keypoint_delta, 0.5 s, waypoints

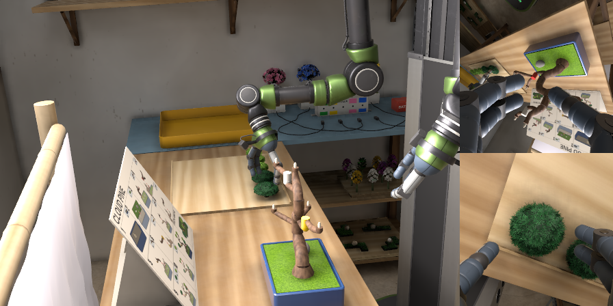R 70 654 1572, 0 100 0, -57 0 82, 81, tips 0 -50 146, 12 49 147, -12 49 146. L 291 429 954, -30 77 57, -51 38 -78, 26, tips 0 22 145, 12 -21 147, -12 -21 146. Base. Camera 734, -2 34 94, 100 6 0

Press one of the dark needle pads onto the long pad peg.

R499535499494500509505500493t500504499i500495500m500495500 L500500500502498503497502496t500500500i500500500m500500500 B500500500
